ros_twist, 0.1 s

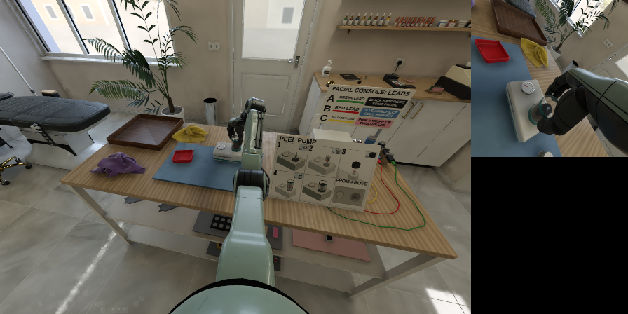R 876 35 147, 0 1 -100, 84 53 0, 59, tips 19 16 149, 31 94 150, 8 95 150, -13 50 70. Camera 114 4 691, 75 3 -66, 4 -100 0

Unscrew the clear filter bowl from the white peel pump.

twist: {linear: {x: 0.000, y: 0.000, z: 0.000}, angular: {x: -0.08, y: 0.00, z: -1.44}}
gripper: {position: 0.063}
thumb: {thumb_x: 0.000, thumb_y: 0.000, thumb_z: 0.000}
index: {index_x: 0.000, index_y: 0.000, index_z: 0.000}
middle: {middle_x: 0.000, middle_y: 0.000, middle_z: 0.000}
ring: {ring_x: 0.000, ring_y: 0.003, ring_z: 0.025}
